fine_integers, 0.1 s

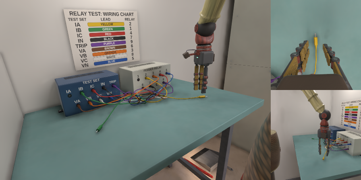R 509 -340 57, 0 0 -100, -82 57 0, 42. Base. Camera 138 338 309, 76 -56 -32, -61 -79 -7
50876,-34030,5719,14531,-27802,-29,4171,0,0,0

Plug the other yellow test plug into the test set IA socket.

50902,-33973,5140,14543,-27794,-30,4171,-1,2,-1
